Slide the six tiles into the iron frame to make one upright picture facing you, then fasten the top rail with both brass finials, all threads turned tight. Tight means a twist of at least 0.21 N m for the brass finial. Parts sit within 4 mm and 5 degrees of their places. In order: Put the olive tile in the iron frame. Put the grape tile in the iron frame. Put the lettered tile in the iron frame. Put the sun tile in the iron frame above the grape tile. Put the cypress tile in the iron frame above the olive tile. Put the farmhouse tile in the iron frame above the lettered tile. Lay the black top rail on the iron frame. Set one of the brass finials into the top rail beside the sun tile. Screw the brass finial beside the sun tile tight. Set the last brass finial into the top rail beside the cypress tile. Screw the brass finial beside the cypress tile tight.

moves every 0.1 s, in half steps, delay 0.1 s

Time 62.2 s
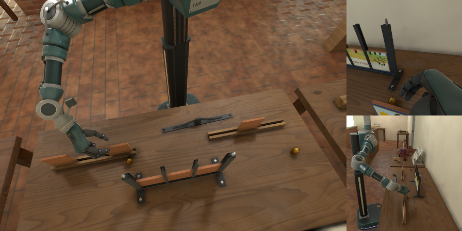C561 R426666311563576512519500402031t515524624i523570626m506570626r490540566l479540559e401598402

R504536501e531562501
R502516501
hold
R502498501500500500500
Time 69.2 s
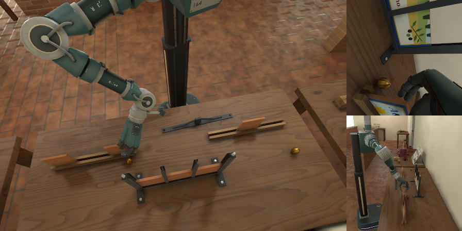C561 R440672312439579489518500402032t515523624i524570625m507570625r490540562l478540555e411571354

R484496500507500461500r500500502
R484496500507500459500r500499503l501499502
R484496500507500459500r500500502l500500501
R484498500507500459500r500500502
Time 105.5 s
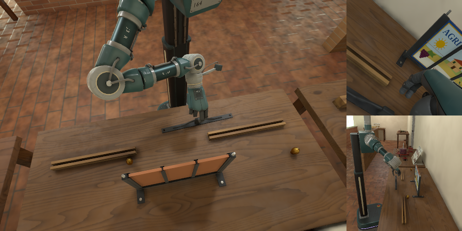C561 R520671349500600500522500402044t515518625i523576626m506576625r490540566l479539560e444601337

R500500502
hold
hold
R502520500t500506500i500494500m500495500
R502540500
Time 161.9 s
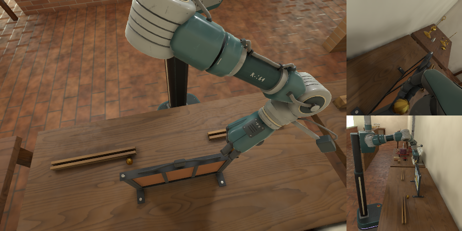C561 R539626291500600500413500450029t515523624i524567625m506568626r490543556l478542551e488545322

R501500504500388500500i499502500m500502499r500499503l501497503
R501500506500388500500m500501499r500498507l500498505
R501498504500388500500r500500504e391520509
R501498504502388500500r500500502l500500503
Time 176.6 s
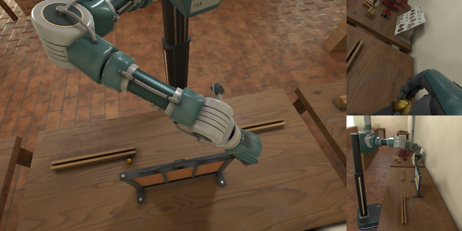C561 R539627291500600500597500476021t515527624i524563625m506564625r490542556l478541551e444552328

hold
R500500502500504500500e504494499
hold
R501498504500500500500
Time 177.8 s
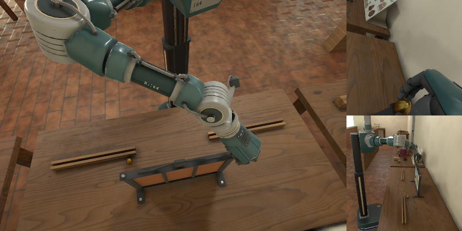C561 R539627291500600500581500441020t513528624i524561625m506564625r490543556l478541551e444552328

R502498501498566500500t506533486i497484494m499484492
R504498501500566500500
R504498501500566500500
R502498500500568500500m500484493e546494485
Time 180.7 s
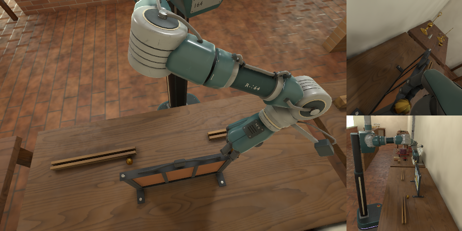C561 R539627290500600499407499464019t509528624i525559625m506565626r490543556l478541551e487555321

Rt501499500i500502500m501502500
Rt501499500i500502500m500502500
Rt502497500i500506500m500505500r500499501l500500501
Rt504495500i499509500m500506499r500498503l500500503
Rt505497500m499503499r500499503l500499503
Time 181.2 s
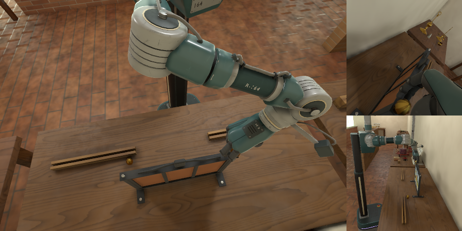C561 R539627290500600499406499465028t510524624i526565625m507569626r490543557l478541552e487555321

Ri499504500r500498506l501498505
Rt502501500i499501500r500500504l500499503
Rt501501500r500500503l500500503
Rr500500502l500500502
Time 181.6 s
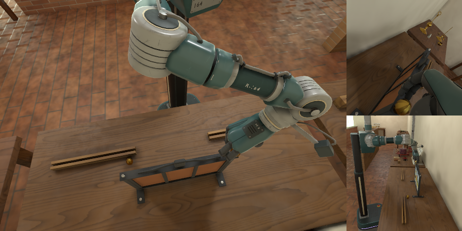C561 R539627290500600499406499465034t514522624i524571625m506571625r490541563l478540557e487555321

Rr500500502
Rr500500502l500500501
Rr500500502l501500501
R501488504t501494500i500506500m500506500
R501466504t501492500i500508500m500508500r500499501e501470504
R500444502i500507500e502448508
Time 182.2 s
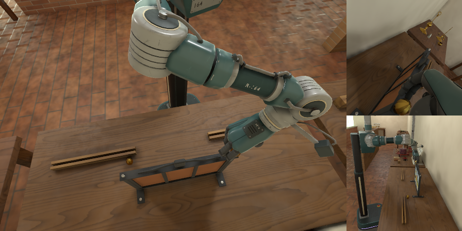C561 R539626290500600500406499465039t515520624i524574625m506574625r490541566l479540559e487553321

R500428502e500448508
R483432506500498500500e484444510
R447444509500496500500e445448509
R412460510500492500500e412460509
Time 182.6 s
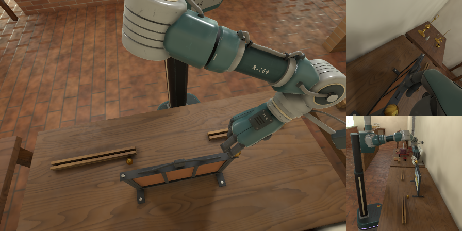C561 R538614290500600499407499464049t515515624i524579625m506579625r490540566l479540559e486544322

R392474513500490500500e394476511
R388482514500490500500
R391484516500490502500
R393484515500490502500
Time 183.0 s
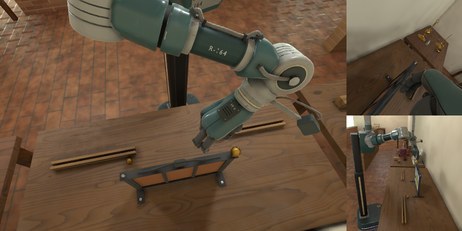C561 R515608293500600499409500458049t515515624i524579625m506579625r490540566l479540559e459538326

R391486516500488502500
R389490516500488500500
R389498516500488500500
R391510516500488502500
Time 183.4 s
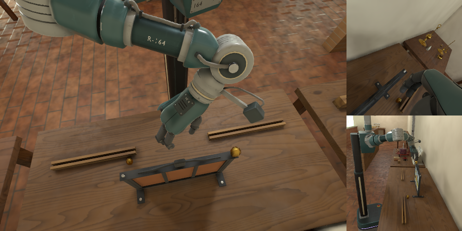C561 R495606295500600499413500451049t515515624i524579625m506579625r490540566l479540559e441540333

R395526515500488502500
R398542514500486502500
R407556514500486500500
R416570512500486500500
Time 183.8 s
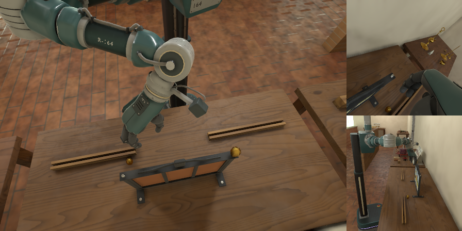C561 R471612298500600499418500442049t515515624i524579625m506579625r490540566l479540559e415554349

R427582511500488502500
R439592510500488502500
R450598508500488500500
R456602506500488500500
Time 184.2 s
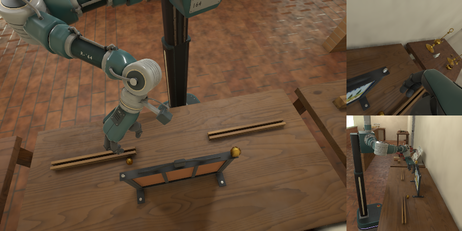C561 R458627299500600500423500436049t515515624i524579625m506579625r490540566l479540559e408563358

R459604508500488500500
R461604509498488500500
R461602509498488500500
R465602506500488500500
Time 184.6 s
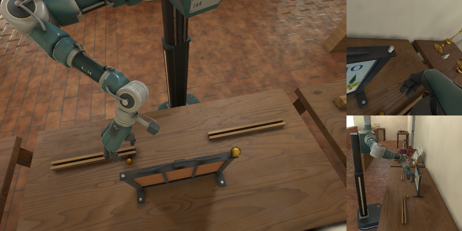C561 R448651300500600500430500429049t515515624i524579625m506579625r490540566l479540559e405566362

R470604505500492500500
R481594505500494498500
R491574504
R499548502
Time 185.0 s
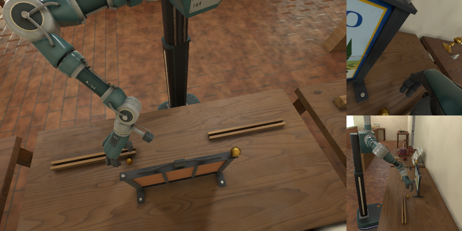C561 R443671301500600501434501425049t515515624i524579625m506579625r490540566l479540559e410566354

R503522503
hold
hold
hold
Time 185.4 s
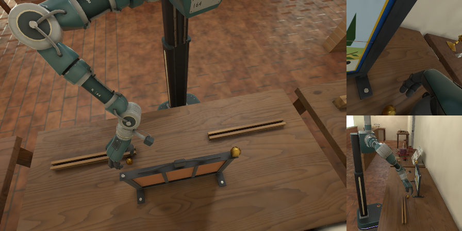C561 R443675301500600501434501425049t515515624i524579625m506579625r490540566l479540559e412567352

R500498502
hold
R500498500
Re492518510
R502498500
hold
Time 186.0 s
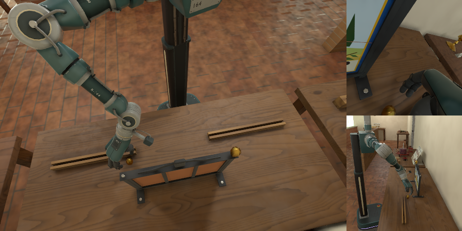C561 R443675300500600501434501425049t515515624i524579625m506579625r490540566l479540559e412567352

hold
hold
R501516506t500505500i500495500m500495500
R502534510e518516481
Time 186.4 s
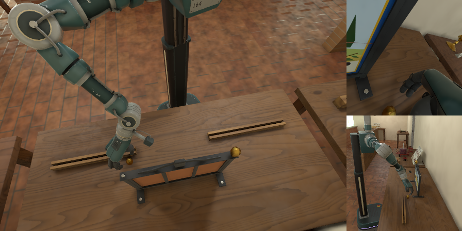C561 R443675300500600501434501425049t515515624i524579625m506579625r490540566l479540559e413567351

R502544508t500500501i500499500m500499500e522524478
R501542506t500508499i499497499m500497499r500500499e519528483
R501538504t500501500i500499500m500499500r499500500e515522486
R501532504t500505499i500497500m500497500e514522489
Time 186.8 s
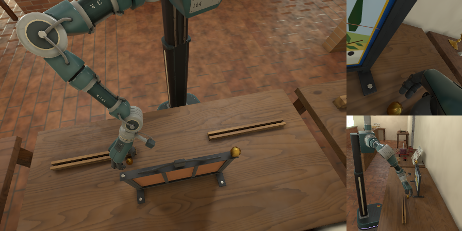C561 R443683301500600501434501425041t515519624i524575625m506575625r490540566l479540559e416570348

R500518502t501511498i500494500m500494499r500500497l500500498e509518494
Rt500498500i500501500m500500501r501500500l500499501
Rt500495501r500500501
Rm500503501
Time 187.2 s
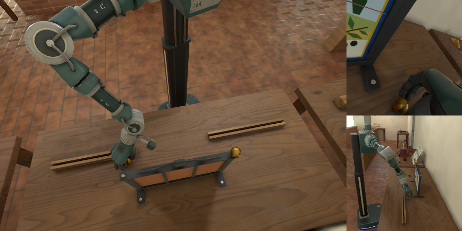C561 R443688301500600501434501425032t515525623i524572625m506572625r490540565l479539559e418573347

hold
Rt500505500i500496500m500494499
hold
Ri500496500
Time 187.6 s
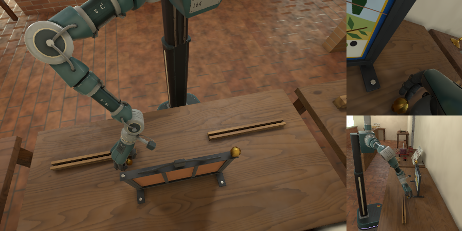C561 R443688301500600501434501425031t515524624i524571625m506569625r490540566l479539560e418573347

Rt500504500i500496500m500495500
Ri500496500
Rt500503500i500496500m500499500
Rt499499500i500496500m500502500
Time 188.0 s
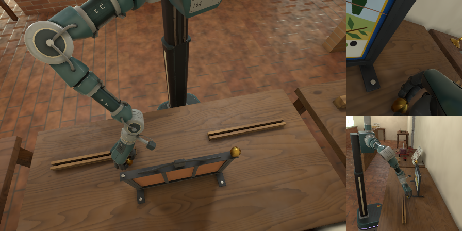C561 R443688301500600501434501425024t516527624i524567625m506566625r490540566l479539560e418573347

Ri500496500
Rt500503500i500499500m500497500l500500499
Rt501509498i499498499m500495499r500501498l500501498
Rt501506499i499499499m500496499r500500497l501500497
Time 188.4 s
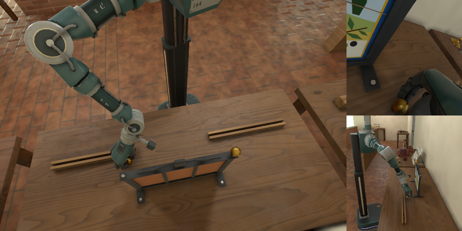C561 R443688301500600501434501425023t515527624i524565625m506565625r490540566l478539559e418573347

Rt500505499i499498499l501501497
R501488504t500506499i500497499m500497499r500500497
R501468504t500507498i500496499m500496498r500500497l501500498
R500450502498494500500t500508498r500500497l500500498e466486537
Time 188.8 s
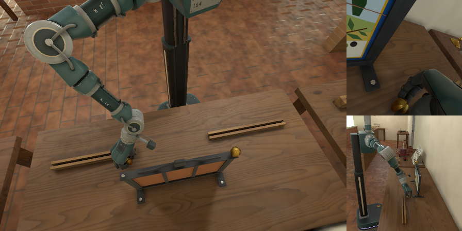C561 R443685301500600501434501425022t515528624i524565625m506565625r490540562l479540556e416572348

R500440502498484500500t500509498i499495499m500495499r500500497l500500498e458484549
R500434502500472502500t500510498m500495499r500501497l500501498e453478561
R500424502500464500500t501511497i499494499m500494498r500501497l500501498
R500418502500460500500t501512497l500501498
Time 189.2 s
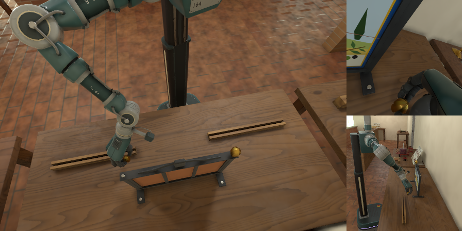C561 R443674301500600500445500417022t515528624i524565625m506565625r490540559l478540553e409569356

R500412502500460500500r500501498l500501498
R500414502500460500500m500494498
R502414501500458500500r500501499l500501499
R502418501500458500500e470484575
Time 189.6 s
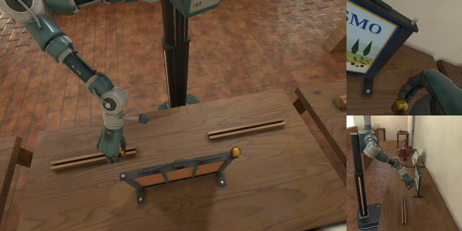C561 R443657301500600500470500405021t515529624i524565625m506565625r490541557l478541551e401564371

R502420500500458500500
R503424497500460498500r500502499
R505430495500460500500
R508436490500460500500
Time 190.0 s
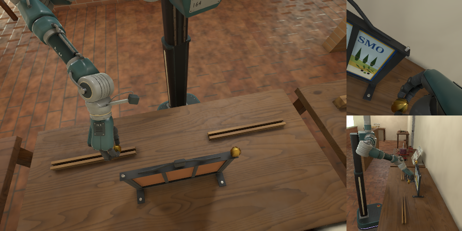C561 R443640300500600500502500400021t515529624i524565625m506565625r490543556l478542551e396560386

R509440488500458500500
R513436476500460500500
R521424460500462500500e504500483
R535422438500464500500e511516452
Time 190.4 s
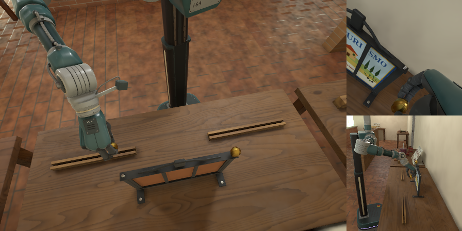C561 R446627295500600500529500404021t515529624i524565625m506565625r490543555l478542551e396557386

R545436420500462500500e520524427
R546456417500464500500
R541474429500470500500
R529494450500480500500
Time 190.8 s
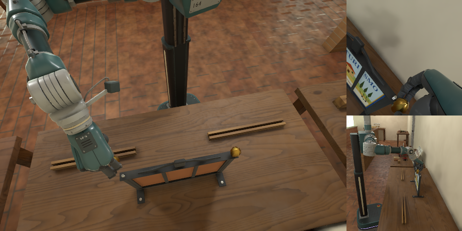C561 R454617279500600500551500414021t515529624i524565625m506565625r490543555l478542551e401562371

R516520474500490500500
R506530492
R502518501
hold
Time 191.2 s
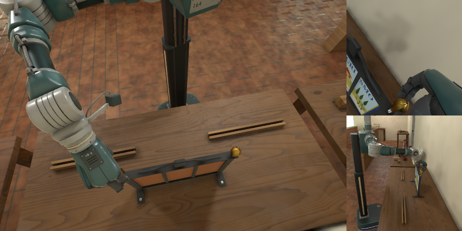C561 R456621275500600501555500416021t515529624i524565625m506565625r490543555l478542551e403563367

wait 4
R503498503
hold
hold
hold
R501498504
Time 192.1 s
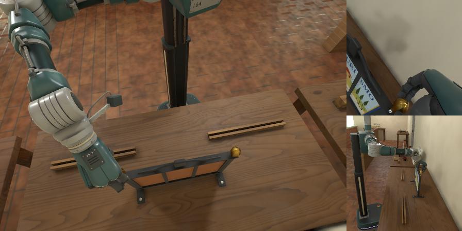C561 R456621275500600500555500416021t515529624i524565625m506565625r490543555l478542551e403563367

R499502506
R498504509
R498506509
R499506506
R500506502
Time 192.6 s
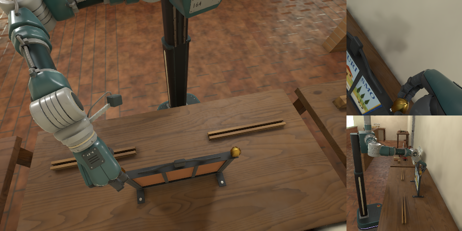C561 R456622276500600500555500416021t515529624i524565625m506565625r490543555l478542551e402562367

R502506500
R502504500
R500506502
R500506502
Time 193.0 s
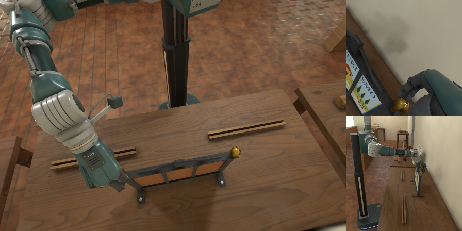C561 R456624276500600500555500416021t515529624i524565625m506565625r490543555l478542551e403563367

R501506504
R501504504
R501506504
R500498502
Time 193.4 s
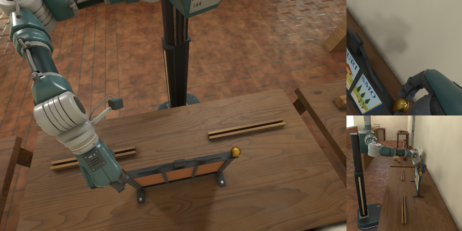C561 R456625276500600500555500416021t515528624i524565625m506564625r490543555l478542551e403563366

hold
hold
R501498504
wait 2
R503498503500494500500t500511497i500495499
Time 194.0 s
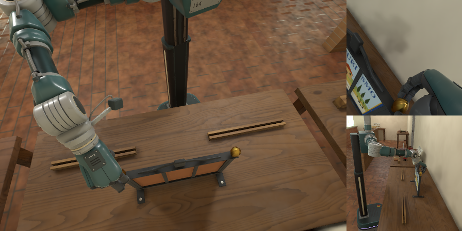C561 R456624276500600500555500416021t515528624i524565625m506564625r490543555l478542551e403563366

R503500503500486500500t500505499i500498499m500497499
R501500504500462500500t500499500i499500500m500501500
R501500504500436500500t500499500i499501500
R501500504500416500500t500498500i500501500m500502500
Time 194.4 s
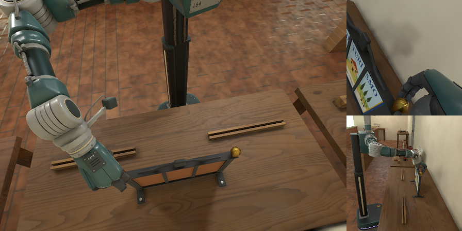C561 R456625276500600500568500427023t515528624i524566626m506566625r490543555l478542551e403563366

R503498503500406500500t500498500i500502500m500502500
R503496503500396498500t500497500i500503500m500503500
R501496504501386498500i500503500m500503500
R501498504502382500500r500498504l501498502
